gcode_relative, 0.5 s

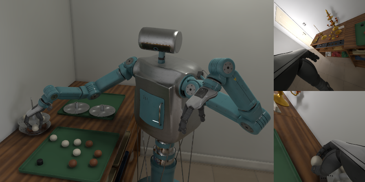R 662 -382 114, 0 0 -100, 85 -52 0, 32, tips 15 23 124, 21 70 125, 4 71 125. L 358 440 401, 0 0 -100, -100 0 0, 96, tips 15 12 123, 21 -106 124, 4 -106 125. Base. Camera 1013 895 841, -60 -70 -38, -77 64 2

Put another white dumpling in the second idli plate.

T1 G91 G1 X-2.5 Y-109.0 Z11.4 A-0.1 B0.1 C-7.4 S17.5
